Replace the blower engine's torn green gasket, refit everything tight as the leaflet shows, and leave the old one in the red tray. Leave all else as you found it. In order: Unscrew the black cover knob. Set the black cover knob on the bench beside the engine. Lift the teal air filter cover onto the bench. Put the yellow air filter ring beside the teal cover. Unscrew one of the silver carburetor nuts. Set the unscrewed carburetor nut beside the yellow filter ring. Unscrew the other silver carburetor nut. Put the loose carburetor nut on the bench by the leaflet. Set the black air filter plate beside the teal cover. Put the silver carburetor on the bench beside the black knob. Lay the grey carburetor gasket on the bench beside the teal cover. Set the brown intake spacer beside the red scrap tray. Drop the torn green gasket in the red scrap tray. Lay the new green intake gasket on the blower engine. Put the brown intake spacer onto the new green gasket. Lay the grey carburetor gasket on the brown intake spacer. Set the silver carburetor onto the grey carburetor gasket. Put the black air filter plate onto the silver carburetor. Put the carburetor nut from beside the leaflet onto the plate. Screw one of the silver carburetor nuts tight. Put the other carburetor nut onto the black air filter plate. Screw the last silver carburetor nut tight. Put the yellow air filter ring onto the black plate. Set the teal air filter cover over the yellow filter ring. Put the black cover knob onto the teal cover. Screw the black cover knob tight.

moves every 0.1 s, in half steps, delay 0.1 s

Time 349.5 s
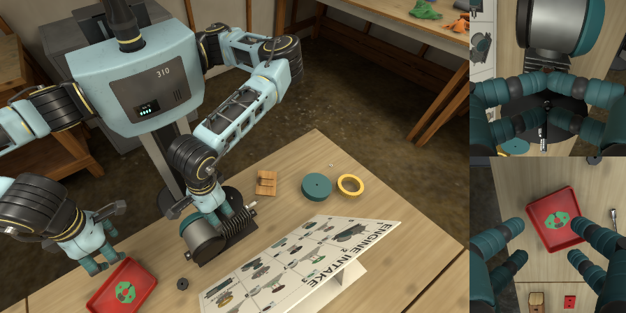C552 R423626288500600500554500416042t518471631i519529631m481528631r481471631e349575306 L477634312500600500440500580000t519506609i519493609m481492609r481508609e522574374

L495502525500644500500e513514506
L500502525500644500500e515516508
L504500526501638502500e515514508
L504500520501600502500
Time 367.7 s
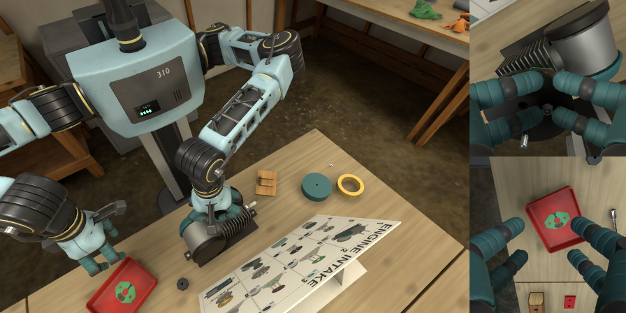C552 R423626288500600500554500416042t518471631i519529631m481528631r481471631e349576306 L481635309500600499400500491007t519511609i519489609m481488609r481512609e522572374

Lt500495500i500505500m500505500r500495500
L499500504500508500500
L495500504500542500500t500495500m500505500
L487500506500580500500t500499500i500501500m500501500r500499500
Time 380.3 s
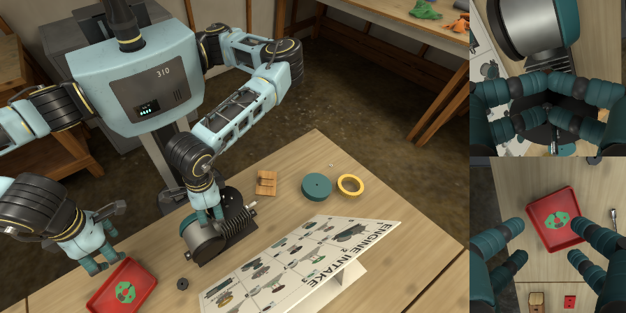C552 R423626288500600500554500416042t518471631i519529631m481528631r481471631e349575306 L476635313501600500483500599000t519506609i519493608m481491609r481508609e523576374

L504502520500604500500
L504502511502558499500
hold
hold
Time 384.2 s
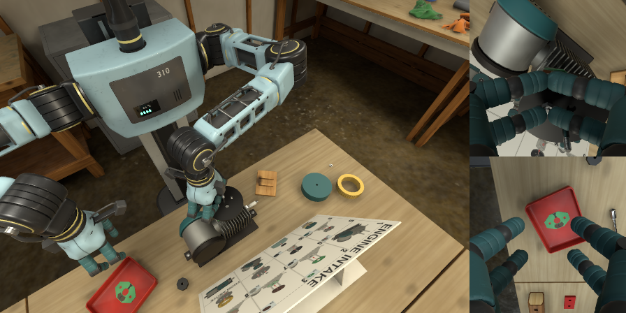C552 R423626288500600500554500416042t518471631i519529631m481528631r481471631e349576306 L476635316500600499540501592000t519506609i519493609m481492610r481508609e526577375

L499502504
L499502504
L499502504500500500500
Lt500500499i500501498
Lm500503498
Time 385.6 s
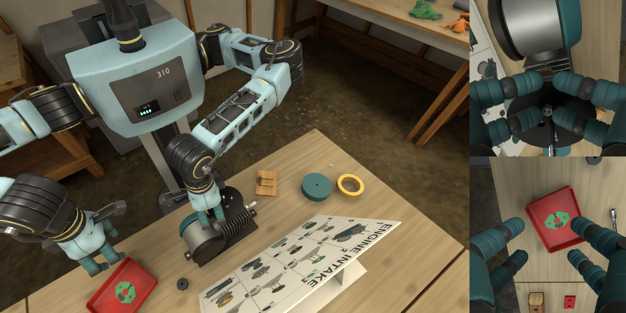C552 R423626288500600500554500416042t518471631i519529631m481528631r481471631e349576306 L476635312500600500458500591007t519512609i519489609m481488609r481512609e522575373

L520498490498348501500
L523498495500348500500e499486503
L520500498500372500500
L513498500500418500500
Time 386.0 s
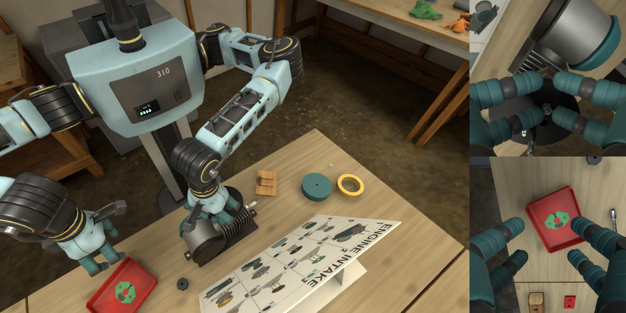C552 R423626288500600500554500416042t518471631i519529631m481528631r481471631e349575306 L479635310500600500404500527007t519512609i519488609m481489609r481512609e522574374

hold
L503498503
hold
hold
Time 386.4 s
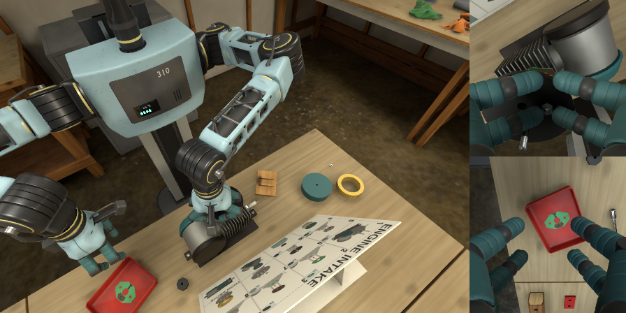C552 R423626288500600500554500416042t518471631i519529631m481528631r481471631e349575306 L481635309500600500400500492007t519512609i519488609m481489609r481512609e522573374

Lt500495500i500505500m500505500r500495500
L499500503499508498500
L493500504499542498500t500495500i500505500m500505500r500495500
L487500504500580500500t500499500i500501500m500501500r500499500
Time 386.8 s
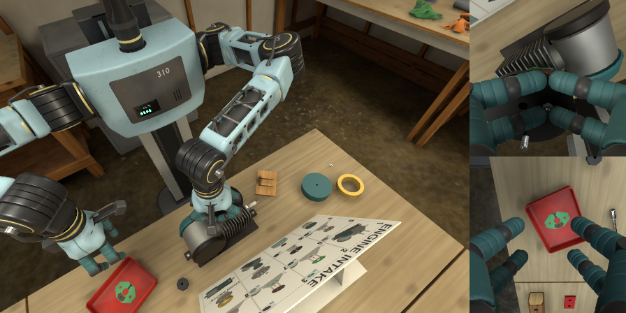C552 R423626288500600500554500416042t518471631i519529631m481528631r481471631e349575306 L481635310500600500400500494000t519508609i519492609m481492609r481509609e522573374

L483502507500610500500t500497498i500504497m500505497r500495497e499512496
L482502510500622500500t500497497i500505496m500506496r500495496e498514494
L483502514500626500500t500496497i500506496m500507496r500493496e502510499
L484502516500628500500t500499499i500502499m500504498r500497498e501512497
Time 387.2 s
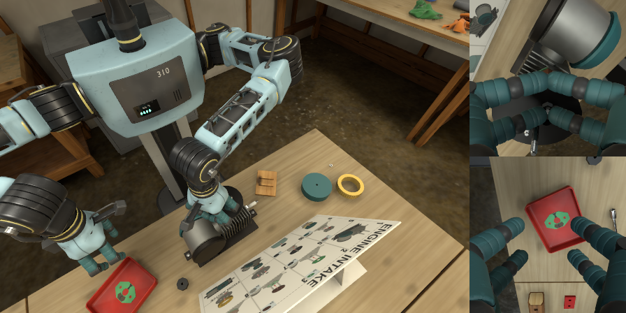C552 R423626288500600500554500416042t518471631i519529631m481528631r481471631e349575306 L478635310501600500413501550000t519506608i519494608m481492609r481508609e522574373

L487502519500628500500t500499500e504512499
L490502522501630502500e509514503
L493502523501630502500t500499499i500501499e509512503
L495502525501628502500e513512506
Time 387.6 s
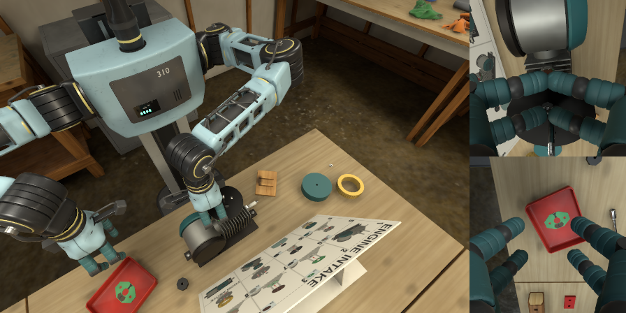C552 R423626288500600500554500416042t518471631i519529631m481528631r481471631e349575306 L476635313501600499468501595000t519506609i519494609m481492609r481508609e523575374

L500502525500628500500e513512506
L503502524502622499500e513512508
L504502518502588499500
L502502512502550499500
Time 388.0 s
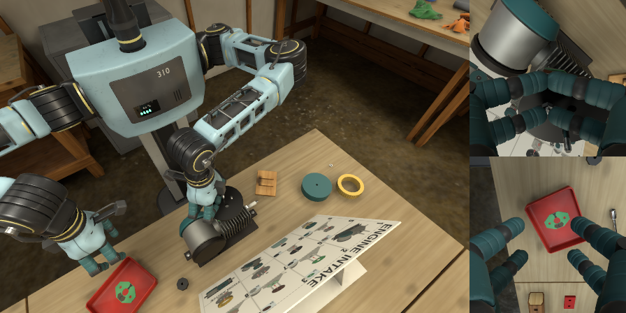C552 R423626288500600500554500416042t518471631i519529631m481528631r481471631e349575306 L476635316500600499536501593000t519506608i519493609m481492609r481508609e525577375

hold
hold
hold
Lt500500499i500501499
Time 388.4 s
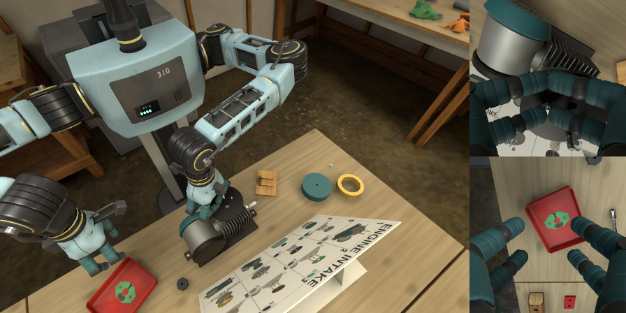C552 R423626288500600500554500416042t518471631i519529631m481528631r481471631e349576306 L477635316501600500549500587000t519506608i519493609m481492609r481508609e526577375

Lm500503498
Lt500502500i500498500m500500499r500500499
L498502501500474500500t500505501i500495501m500498500r500502500
L496502493500428500500i500495501m500497500r500503500
L498500486498384501500r500504501e486494490
L500500481498360501500t500501500m500497501r500502500e484490488
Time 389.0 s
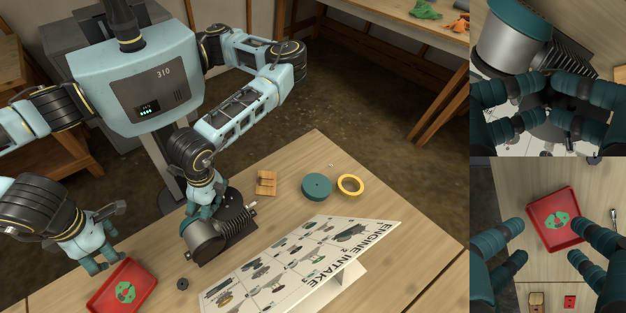C552 R423626288500600500554500416042t518471631i519529631m481528631r481471631e349576306 L476635316501600500537500593005t519511609i519490609m481491609r481510609e525577375

L504500480498350501500e484488490
L508500481498348501500m500499500e487488494
L513498481498348501500e490490495
L517498486498348501500e493488498
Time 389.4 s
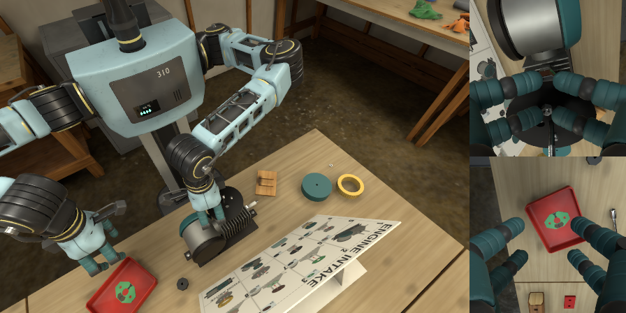C552 R423626288500600500554500416042t518471631i519529631m481528631r481471631e349576306 L476635312500600500458500591007t519512609i519488609m481488609r481512609e522576373

L520498490498348501500e496488499
L523498495498348501500e501488504
L520498498500372500500e501490504
L513498502500418500500
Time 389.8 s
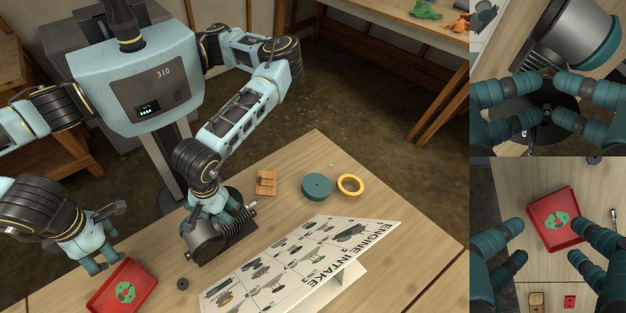C552 R423626288500600500554500416042t518471631i519529631m481528631r481471631e349575306 L479635310500600500404500527007t519512609i519488609m481488609r481511609e522574374

L505500503
hold
hold
hold
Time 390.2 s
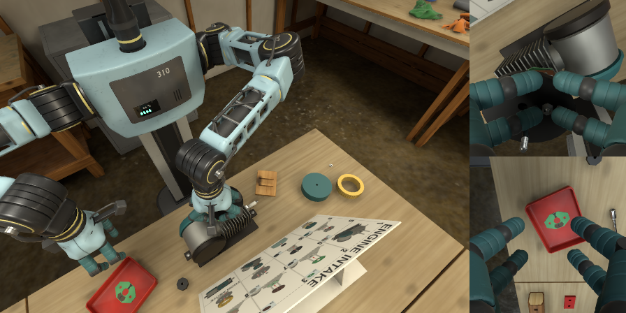C552 R423626288500600500554500416042t518471631i519529631m481528631r481471631e349575306 L481635310500600500400500492007t519512609i519488609m481488609r481511609e522573374

Lt500495500i500505500m500505500r500495500
L501498502500508500500
L495498504500542500500t500495500i500505500m500505500r500495500
L489500504500580500500t500499500i500501500m500501500r500499500
L483502507500610500500t500498498i500504497m500504497r500496497
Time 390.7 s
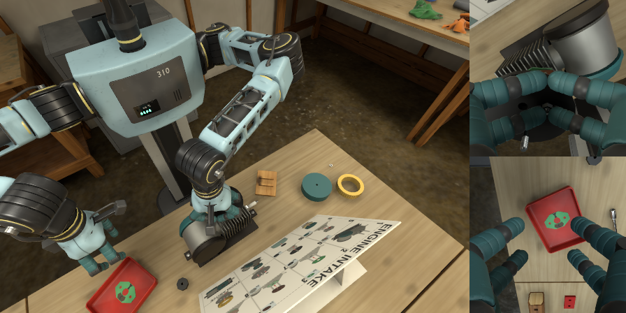C552 R423626288500600500554500416042t518471631i519529631m481528631r481471631e349575306 L481635310500600500400500497000t519507609i519492609m481491609r481508609e522573374

L482502510500622500500i500504496m500504496r500496496e496508495
L483502514498626501500t500496498i500506496m500507496r500493496
L484500516498628501500t500499500i500502499m500503499r500497499
L487500519500628500500
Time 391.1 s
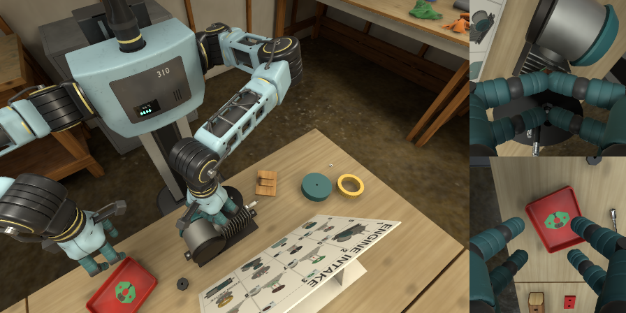C552 R423626288500600500554500416042t518471631i519529631m481528631r481471631e349575306 L478635310500600500418500558000t519506608i519494608m481491609r481508609e522574373

L490502520500628500500m500503498r500497498
L495502523502628499500r500497498e510512505
L497502522500628500500e510508505
L501502523501626502500e513506508
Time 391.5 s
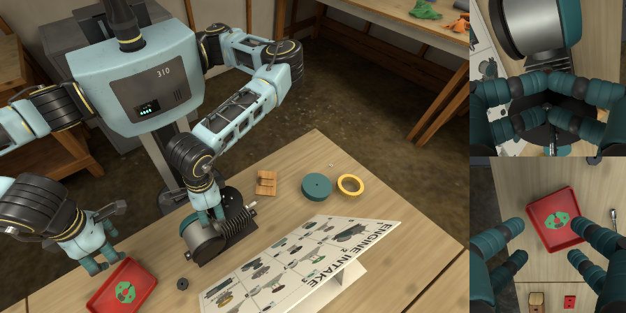C552 R423626288500600500554500416042t518471631i519529631m481528631r481471631e349575306 L476635313501600499477501597000t519506609i519494609m481491609r481508609e523576374

L503500522501620502500
L503500516502588499500
Li500501498
L500502506i500501498
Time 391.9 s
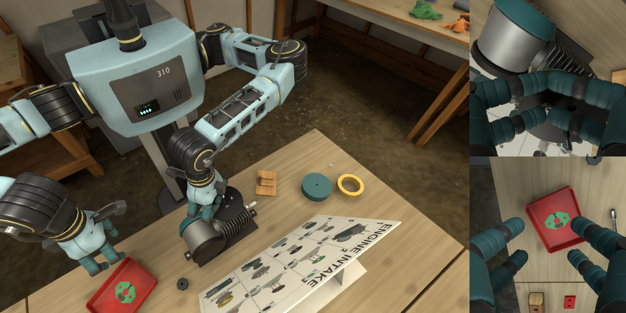C552 R423626288500600500554500416042t518471631i519529631m481528631r481471631e349575306 L476635316500600499542501591000t519506609i519494609m481491609r481508609e526577375

Lt500500499i500501498
Li500502499
hold
Li500501500
Lt500501500i500499500m500501499r500500499
L497500499501474502500t500504501i500496501m500498500r500503500
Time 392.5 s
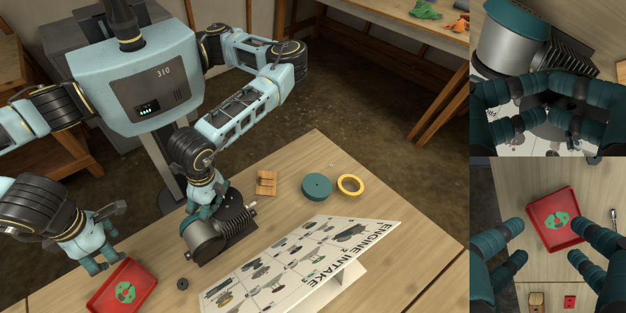C552 R423626288500600500554500416042t518471631i519529631m481528631r481471631e349575306 L477635317501600500549500587000t519507608i519493608m481491609r481508609e526577375

L496500493501428502500t500504501i500495501m500497500
L497500484498384501500r500504501e484492488
L500500481498358501500i500498500e484488490
L504498480498350501500t500501500r500501500e484486490
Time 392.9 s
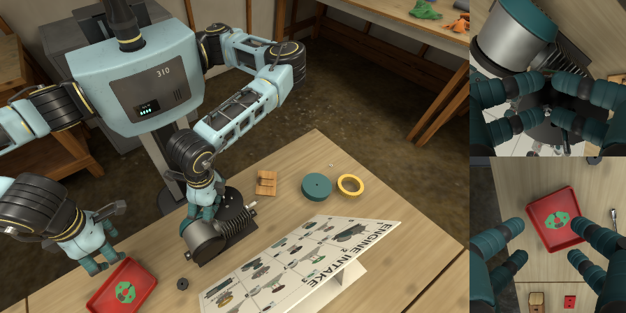C552 R423626288500600500554500416042t518471631i519529631m481528631r481471631e349575306 L476635315500600500520500598005t519511609i519489609m481489609r481511609e524577374

L508498481498348501500e487490492
L514498483500348500500e490492495
L519500486500348500500e493490498
L520498490498348501500e496486501
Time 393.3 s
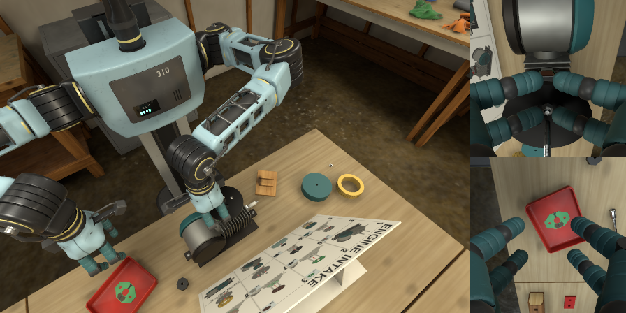C552 R423626288500600500554500416042t518471631i519529631m481528631r481471631e349575306 L477635311500600500440500580007t519512609i519489609m481488609r481512609e522575373

L523498493497348499500
L520498498497372499500
L513498502500418500500
L505500503500462500500
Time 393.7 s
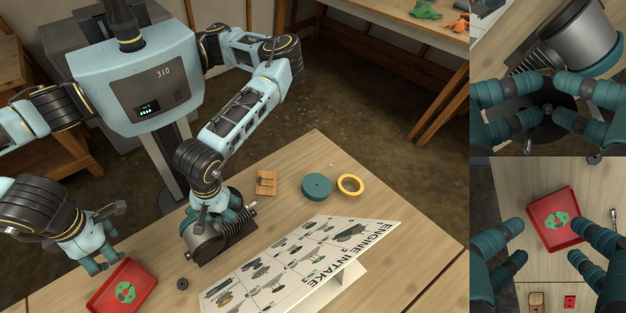C552 R423626288500600500554500416042t518471631i519529631m481528631r481471631e349575306 L480635310500600500400500509007t519512609i519489609m481488609r481512609e522573374

hold
hold
hold
L501498504t500495500i500505500m500505500r500495500
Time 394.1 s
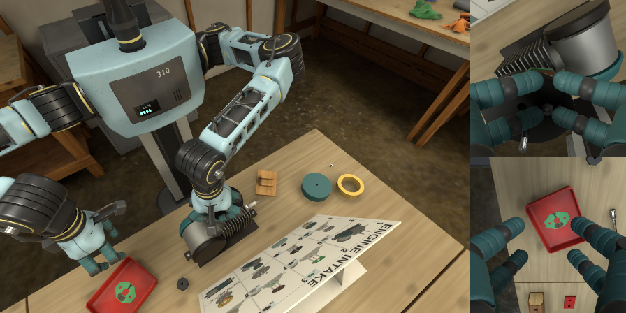C552 R423626288500600500554500416042t518471631i519529631m481528631r481471631e349575306 L481635309500600500400500492007t519512609i519489609m481488609r481512609e522573374

L501498504500508500500
L495498504500542500500t500495500i500505500m500505500r500495500
L489500506500580500500t500500499i500500499m500501500r500499500
L483502507500610500500t500497498i500504497m500505497r500495497e496510495
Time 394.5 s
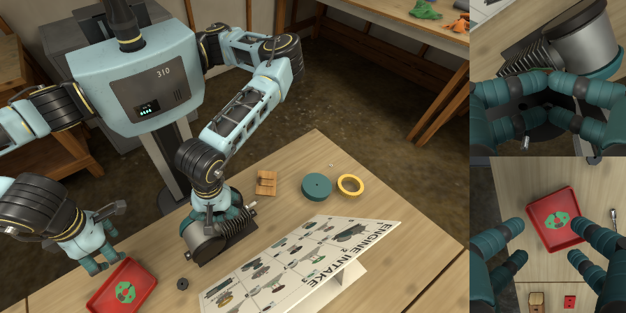C552 R423626288500600500554500416042t518471631i519529631m481528631r481471631e349575306 L480635310500600500400500503000t519507609i519493609m481492610r481508610e522573374

L482502510500622500500t500497497i500505496m500505496r500494496e496508495
L483502514500626500500t500496498i500506497m500506496r500493496e499508498
L484502516500628500500t500499500i500501499m500503498r500497498e501512497
L487500519501628502500e507512502
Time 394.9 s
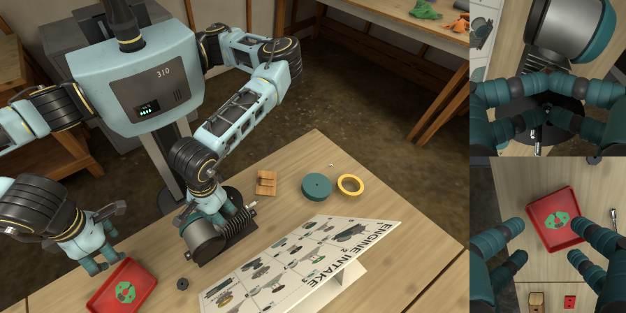C552 R423626288500600500554500416042t518471631i519529631m481528631r481471631e349575306 L478635311501600500424501565000t519506608i519494608m481492609r481508609e522574373

L490500522501628502500e509512503
L493500523501628502500i500502499e509512503
L497500524500628500500e513512506
L501500523500628500500e513510508
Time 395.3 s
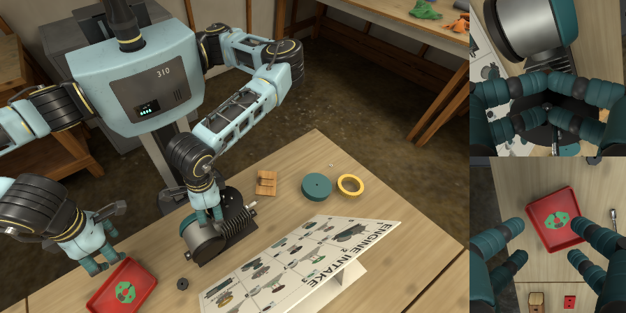C552 R423626288500600500554500416042t518471631i519529631m481528631r481471631e349575306 L476635314500600500486500599000t519506609i519493608m481491609r481508609e523576374

L503500522500620500500
L504500518500586500500
hold
L500500506502518499500
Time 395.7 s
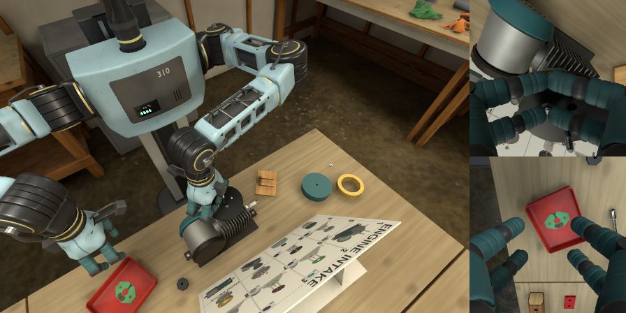C552 R423626288500600500554500416042t518471631i519529631m481528631r481471631e349575306 L477635316500600499545501589000t519506609i519493609m481491609r481508609e526577375

Lt500500499i500501499
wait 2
Lt500499499i500502499
Li500501499m500503498
Lt500501500i500499500m500500499r500500499
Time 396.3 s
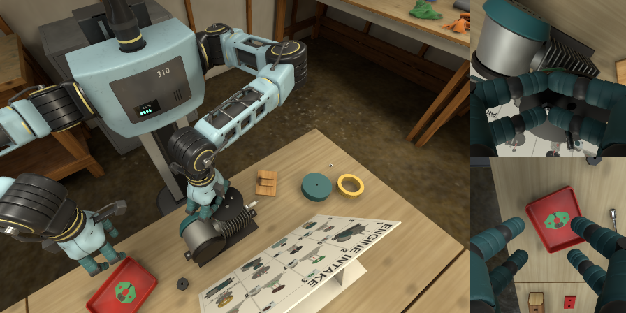C552 R423626288500600500554500416042t518471631i519529631m481528631r481471631e349575306 L477635317501600500550500587000t519507608i519493608m481491609r481508609e526578375

L498500501498472501500t500504501i500496501m500498500r500503500
L496500493498426501500t500505501i500495501m500497500
L497500484498384501500r500503500e487492492
L500500479500358500500i500498500m500497500r500502500e482488489
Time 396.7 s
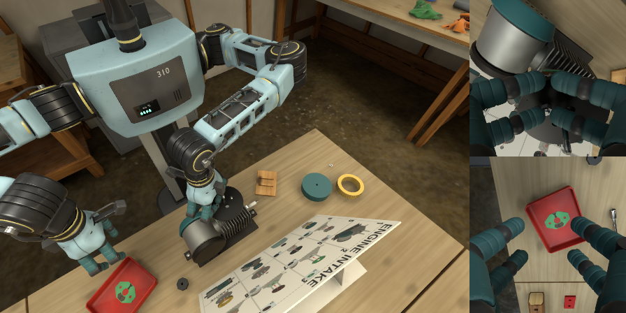C552 R423626288500600500554500416042t518471631i519529631m481528631r481471631e349575306 L476635316500600500530500596005t519511609i519490609m481490609r481510609e525578375

L505498477500350500500m500499500e482486489
L508498481500348500500e487490494
L514498483498348501500e492492496
L517500486498348501500e496490499
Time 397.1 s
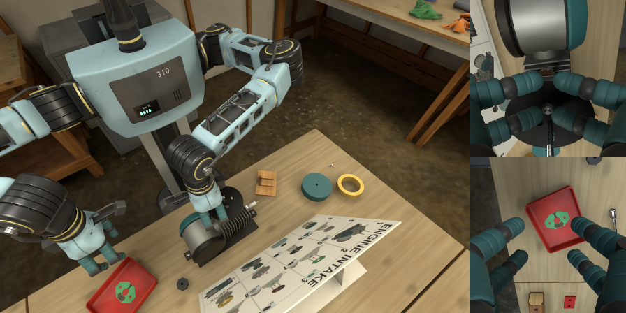C552 R423626288500600500554500416042t518471631i519529631m481528631r481471631e349575306 L477635312500600501449500586007t519512609i519489609m481488609r481512609e522576373

L520500490497348499500e499490503
L523498493499348498500e499486504
L520498498499372498500
L513498502500418500500
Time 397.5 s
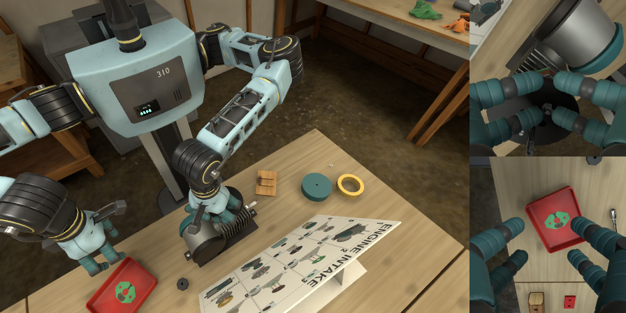C552 R423626288500600500554500416042t518471631i519529631m481528631r481471631e349575306 L480635310500600500401500517007t519512609i519489609m481488609r481512609e522574373

hold
hold
hold
hold
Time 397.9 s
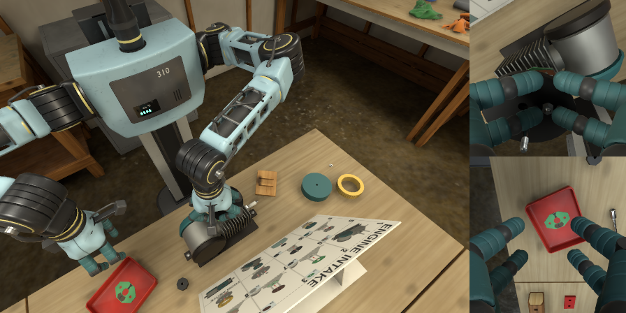C552 R423626288500600500554500416042t518471631i519529631m481528631r481471631e349575306 L481635310500600500400500492007t519512609i519489609m481488609r481512609e522573374

L501498502t500495500i500505500m500505500r500495500
L499498503498510501500
L492498502498550501500t500495500i500505500m500505500r500495500
L485500505498596501500t500496500i500504500r500501500
L480502509500630500500t500496496i500506495m500506495r500494495e496514493
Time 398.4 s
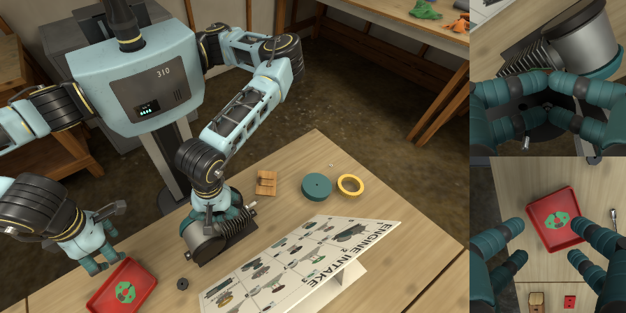C552 R423626288500600500554500416042t518471631i519529631m481528631r481471631e349575306 L480635310500600500400500505000t519507609i519493609m481492609r481508609e522573374

L479502513500646500500t500495494i500509492m500509492r500490492e496508495
L480502517500652500500t500498497i500504496m500505496r500495496
L483500520500652500500t500501500i500500499m500502498r500498498
L489500525500652500500i500499500m500502499r500498499
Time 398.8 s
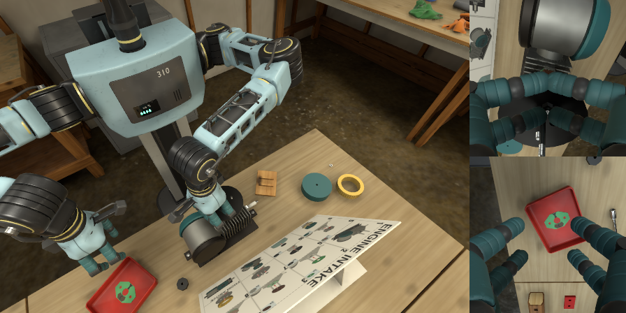C552 R423626288500600500554500416042t518471631i519529631m481528631r481471631e349575306 L477635311500600500435500576000t519506608i519494608m481492609r481508609e522575373

L493500525500652500500t500501500e513512506
L498500526500652500500e516508512
L502500527500644500500t500497498i500505497m500507496r500493496e516508512
L504500520500604500500t500490492i500514487m500516486r500484486
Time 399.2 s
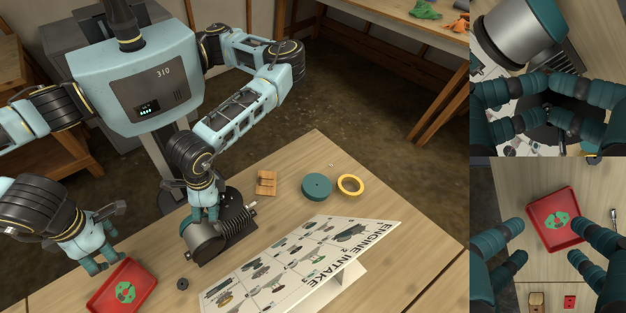C552 R423626288500600500554500416042t518471631i519529631m481528631r481471631e349575306 L476635315501600499515501599000t519508608i519493608m481492609r481508609e524577374

L502500512502558499500t500485486i500520478m500522476r500478476
Lt500489490i500516483m500520480r500480480
Lt500493493i500512488m500517484r500483484
Lt500496497i500508493m500514489r500486489
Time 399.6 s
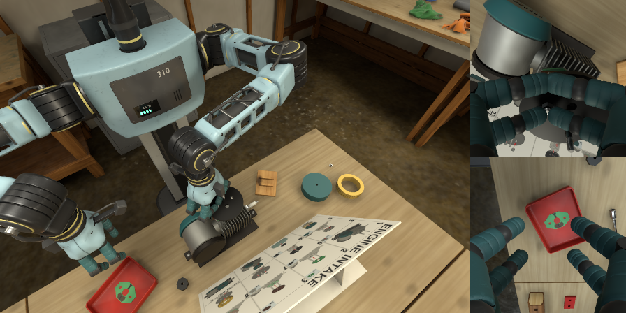C552 R423626288500600500554500416042t518471631i519529631m481528631r481471631e349576306 L477635316501600499549500587000t519505606i519496606m481492609r481508609e526578375

Lt500500499i500503497m500510493r500490493
Lt500501499i500501497m500509493r500492493
Lt500504500i500497499m500504496r500496496
L497500499500474500500t500507502i500492502m500499499r500501499
L496500493498428501500t500508503i500490503m500497500r500503500
L495500485498384501500t500505503i500493504m500496501r500504501e487492492
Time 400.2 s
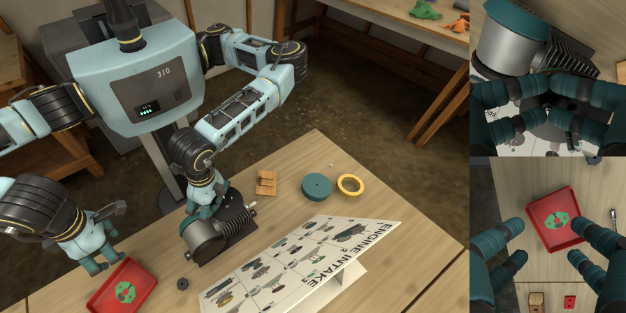C552 R423626288500600500554500416042t518471631i519529631m481528631r481471631e349576306 L477635316501600500547500588001t519510607i519492606m481492608r481508608e525578375

L500498479498358501500t500501501i500497502m500497501r500503501e484490490
L504498480498350501500i500500501e484488490
L508500481498348501500e487490492
L514498483498348501500t500499500i500501500e490490495
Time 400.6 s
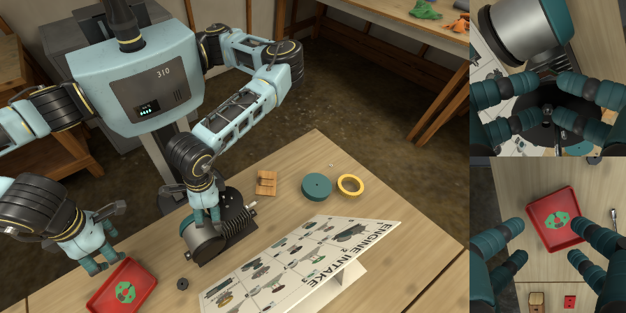C552 R423626288500600500554500416042t518471631i519529631m481528631r481471631e349576306 L476635313501600500479500598012t519514609i519486609m481488609r481512609e523576374

L519498486498348501500t500499500i500501500e492490496
L520498490498348501500t500499500i500501500e496486501
L522498495498346501500t500499500i500501500
L520500498500372500500
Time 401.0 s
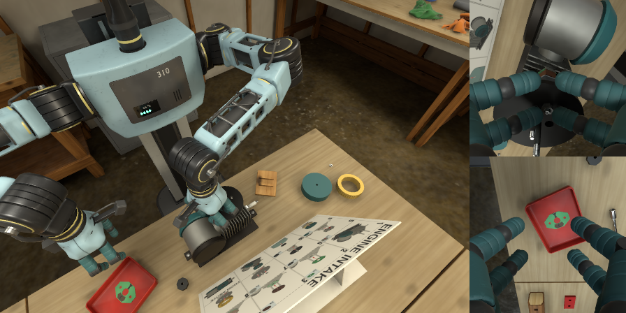C552 R423626288500600500554500416042t518471631i519529631m481528631r481471631e349575306 L478635310500600500412500547010t519513609i519487609m481488609r481512609e522574373

L513498500500418500500t500499500i500501500
L507500502
hold
hold
